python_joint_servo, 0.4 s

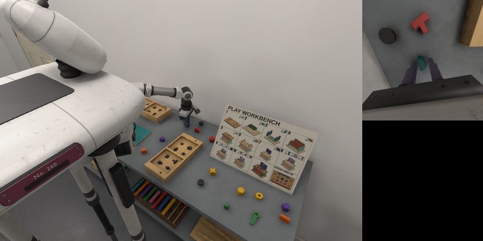R joints -52 95 104 93 86 75 41, 778 61 848, 0 0 -100, -99 -15 0, 31. Torso joints 656. Base. Camera -55 -526 1651, 63 48 -61, 59 -81 -3
arm.servo_j([-0.904, 1.657, 1.820, 1.631, 1.497, 1.314, 0.713])
arm.gripper.move(0.031)
torso.move(0.656)
base.move(0.000, 0.000, 0.000)

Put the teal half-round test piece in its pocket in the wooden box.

arm.gripper.move(0.011)
